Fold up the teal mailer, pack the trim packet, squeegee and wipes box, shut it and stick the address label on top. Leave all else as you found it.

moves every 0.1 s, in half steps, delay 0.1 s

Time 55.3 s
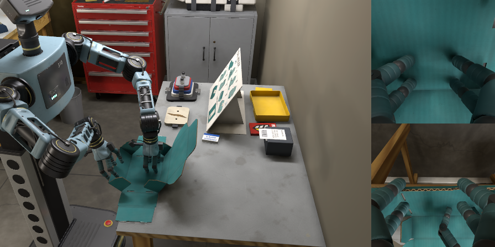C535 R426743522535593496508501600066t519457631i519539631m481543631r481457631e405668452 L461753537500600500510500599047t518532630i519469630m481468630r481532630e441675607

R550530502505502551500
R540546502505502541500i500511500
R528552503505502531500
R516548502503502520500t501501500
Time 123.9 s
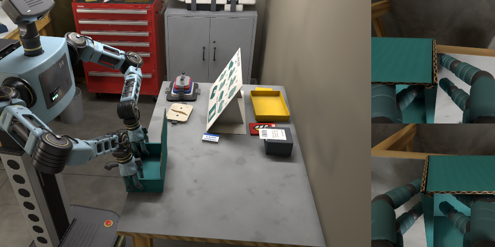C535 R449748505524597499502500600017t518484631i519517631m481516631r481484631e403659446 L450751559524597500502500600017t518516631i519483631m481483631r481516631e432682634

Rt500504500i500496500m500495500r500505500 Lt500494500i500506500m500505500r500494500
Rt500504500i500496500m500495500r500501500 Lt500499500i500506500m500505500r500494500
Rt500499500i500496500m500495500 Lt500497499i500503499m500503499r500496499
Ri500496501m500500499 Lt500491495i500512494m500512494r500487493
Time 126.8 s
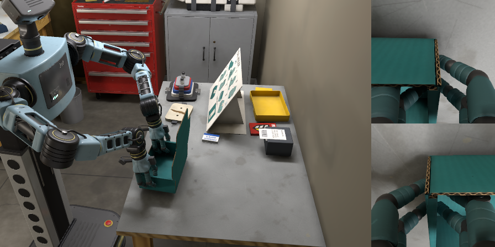C535 R462744503524597494521501598004t518489630i519509630m481509631r481489631e407658451 L473747557523597496520500598003t519509630i519490631m481490630r481509631e437677630

B519516478
B530525465
B540532455
B546537449
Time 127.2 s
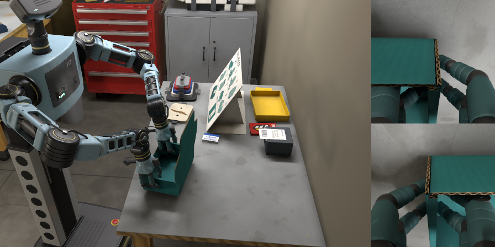C535 R467744500524597493528500596004t518489630i519509630m481509631r481489631e409658452 L482747553523597494527499596003t519509630i519490631m481490630r481509631e449677629

B548538446
B547537447
B542534451
B535529459
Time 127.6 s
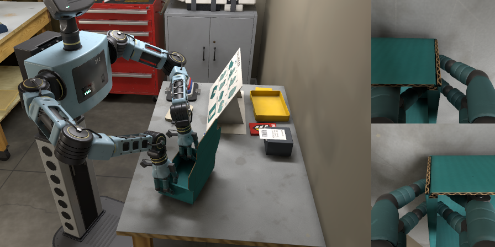C535 R482744493522597489543501590004t518489630i519509630m481509631r481489631e415658455 L505747543521597490542500591003t519510630i519490631m481490630r481509631e482677623

B526521470
B515512483
hold
hold
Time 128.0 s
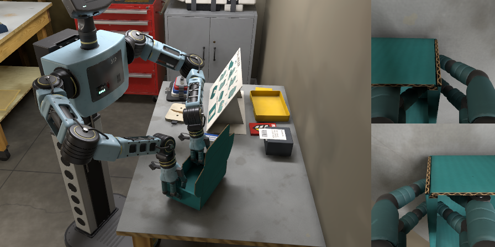C535 R488744489520597487550501587004t518489630i519509630m481509631r481489631e418658455 L515747536520597489549500587003t519510630i519490631m481490630r481509631e502677617

hold
hold
hold
hold
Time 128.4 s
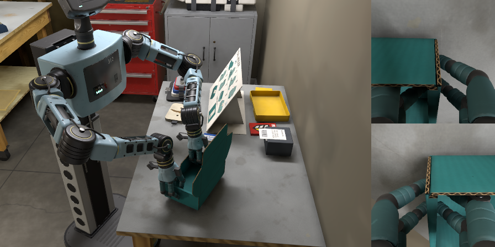C535 R486744488521597487550500587004t518489630i519509630m481509631r481489631e418658455 L513747536521597489549499587003t519510630i519490631m481490630r481509631e501677617

hold
hold
R497506500 L497504500500500500500
R497514500 L499512502
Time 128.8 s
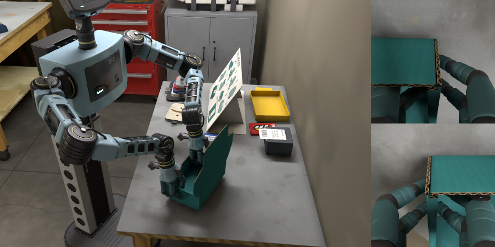C535 R487744489521597487550501587004t518489630i519509630m481509631r481489631e419658455 L514747536521597489549500587003t519510630i519490631m481490630r481509631e502677617

R499522502 L499520502
R499524502 L499522502
L497516500
R497508500
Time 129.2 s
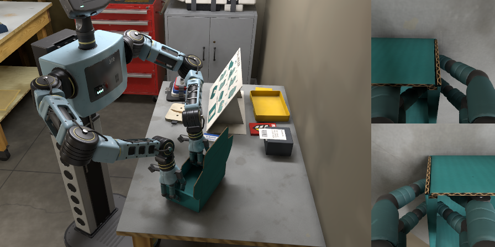C535 R487748488521597487550501587004t518489630i519509630m481509631r481489631e419660456 L514750536520597489549500587003t519509630i519490631m481490630r481509631e501678617

L497502500
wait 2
Rt500508497i500489495m500487494r500513494 Lt500492497i500512495m500512495r500487494
Rt500499500i500499500m500499500r500499500 Lt500501500i500501500m500500501r500501500
Rt500498500i500502500m500502500r500498500 Lt500502500i500498500m500498500r500502500
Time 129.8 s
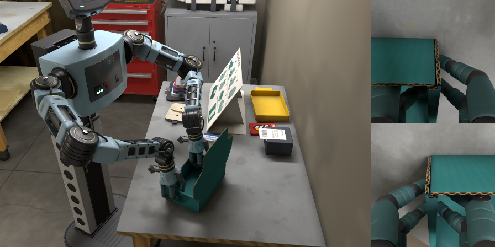C535 R487748488521597487550501587004t518489630i519509630m481509631r481489631e419660456 L514751536520597489549500587003t519510631i519490631m481490630r481509631e501678617

Rt500496500i500504500m500504500r500496500 Lt500504500i500496500m500496500r500504500
Rt500490500i500511500m500513500r500490500 Lt500510499i500490499m500490499r500511499
Rt500477500i500525500m500526499r500476499 Lt500524499i500477499m500476499r500523499
Rt500468501i500533501m500534500r500468500 Lt500524500i500476500m500477500r500524500
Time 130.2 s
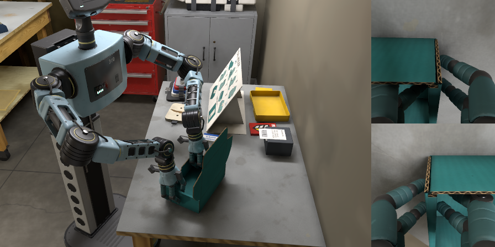C535 R487748488521597488549501587014t518484630i519514630m481514631r481484631e419660456 L514751536520597489549500587013t519515631i519485631m481485631r481514631e501678617

Rt500463500i500538500m500538499r500463499 Lt500516500i500482500
Rt500475500i500528500m500528500
Rr500484499
Ri500508499
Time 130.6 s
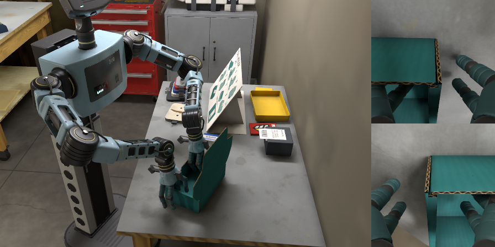C535 R487748488521597488549501587090t518445632i519551632m481552632r481448632e419660456 L514751536520597489549500587058t519537631i519463631m481464631r481537631e501678617

Rr500497500
Rt500499500
hold
R499492502 L499492502
R499478502 L499480502
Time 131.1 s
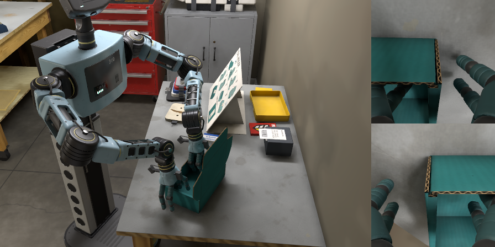C535 R487748488521597488549501587102t518441631i519559631m481559631r481441631e419660456 L514751536520597489549500587059t519538631i519462631m481463631r481538631e501678617

R499460502 L499460502
R497440500 L499442502
R495426496 L500426503
R493416493 L504414508
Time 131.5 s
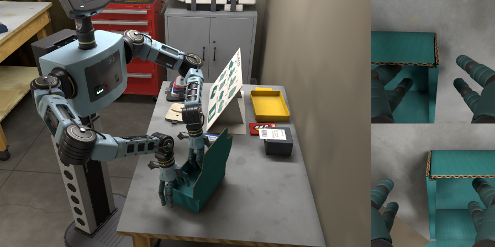C535 R487742488521597488549501587102t518441631i519559631m481559631r481441631e418658455 L514745537521597489549500587059t519538631i519462631m481463631r481538631e502677618

R489410485e474456481 L509410519
R481410472e465454477 L515408531
R460400466503510502500e448450472 L509404556502500504500e505474524
R430388471507526507500e430450467 L491394587506500512500e505450575
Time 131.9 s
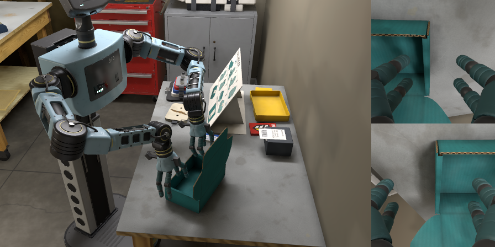C535 R485728485521597488550500587102t518441631i519559631m481559631r481441631e414651452 L515731540520597489549500587059t519538631i519462631m481463631r481538631e503671621

R404372480512542511500e415446468 L471382615510502517500
R389362486515550513500 L458376633514502522500
R381360490517554517500 L450374637514502525500
R379358489517556517500 L450374637516502526500
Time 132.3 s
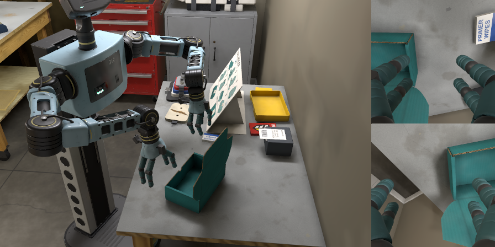C535 R471708482514598490567498574102t518441631i519559631m481559631r481441631e401643447 L512712557512599493549500587059t519538631i519462631m481463631r481538631e503663635

R379358489517556517500 L458396616514500522500
R378360488517556517500 L472434576511500515500
R398382490515546516500 L485468538
R433424494511530513500
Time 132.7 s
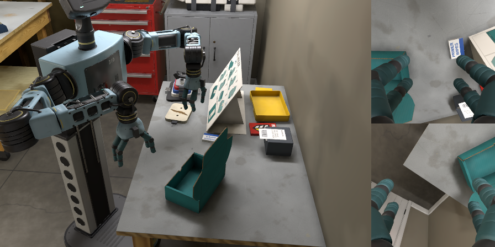C535 R452686480505600497586498551102t518441631i519559631m481559631r481441631e385638444 L505697574502600499550500587059t519538631i519462631m481463631r481538631e498655649

hold
R488488499
Re500492500
hold
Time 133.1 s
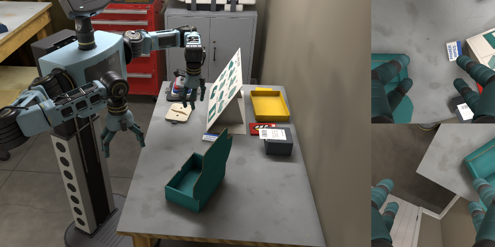C535 R446679479500600500590500543102t518441631i519559631m481559631r481441631e379637445 L505697574500600500550500587059t519538631i519462631m481463631r481538631e498655649

hold
hold
hold
B500500502
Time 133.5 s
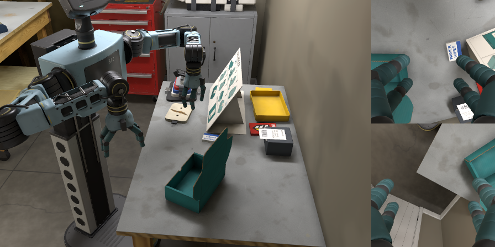C535 R446679480500600500590500543102t518441631i519559631m481559631r481441631e379636445 L505697574500600500550500587059t519538631i519462631m481463631r481538631e498654649

B502501508
B505502517
B507503527
L502500501 B509503536
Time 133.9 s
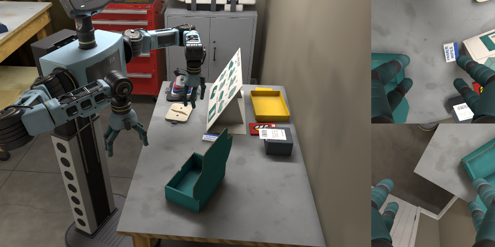C535 R450679481500600500589500546102t518441631i519559631m481559631r481441631e383636444 L506696578501600500547499588059t519538631i519462631m481463631r481538631e497654652

B512504544
B514506552
B515507559
B517507565
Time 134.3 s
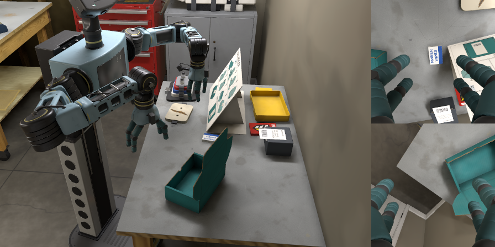C535 R468679489500600500582500557102t518441631i519559631m481559631r481441631e404636443 L510696592500600500534499594059t519538631i519462631m481463631r481538631e492654663

B519508571
B520509576
B520509579
B521509581
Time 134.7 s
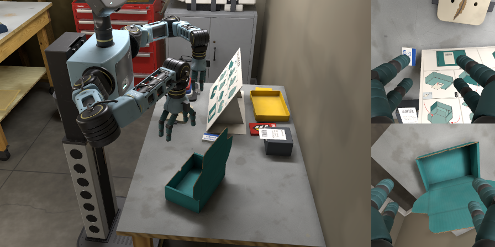C535 R493679506500600500568500574102t518441631i519559631m481559631r481441631e439636447 L512697616500600500513500599059t519538631i519462631m481463631r481538631e479654681

B521509583
B522510584
B521510584
B521510582
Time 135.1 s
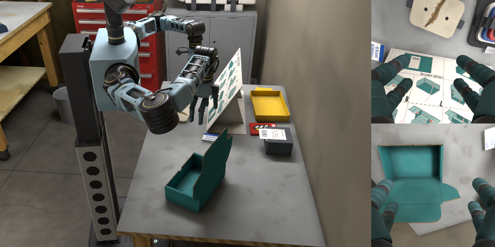C535 R516679531500600500548500588102t518441631i519559631m481559631r481441631e478636461 L507696643500600500489500599059t519538631i519462631m481463631r481538631e460654697

B520509579
B520508575
B518508570
B517507565
